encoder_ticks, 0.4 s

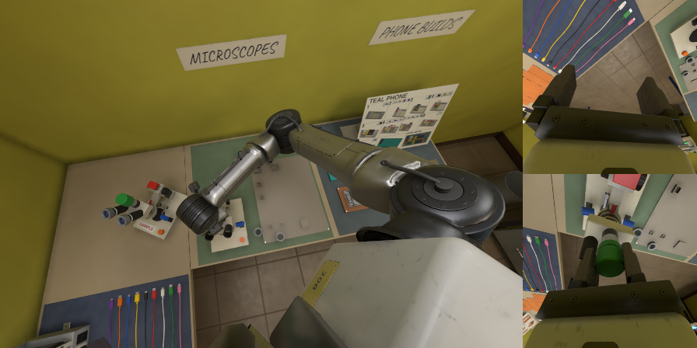R joints 56 19 -86 114 56 -97 103, 364 -9 1022, 3 -3 -100, -21 -98 2, 37. L joints 62 85 -74 136 80 -83 51, 325 375 1142, 0 0 -100, 0 -100 0, 94. Torso joints 523. Base. Head -50 69. Camera 196 -43 1646, 23 -28 -93, -77 -64 0
2683,2270,1071,3346,2684,940,3224,37,2749,3020,1208,3594,2955,1102,2625,94,523,0,0,2048,1479,2830

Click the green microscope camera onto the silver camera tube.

2673,2272,1060,3336,2664,955,3218,0,2751,3021,1209,3595,2958,1100,2625,94,521,0,0,2048,1480,2830
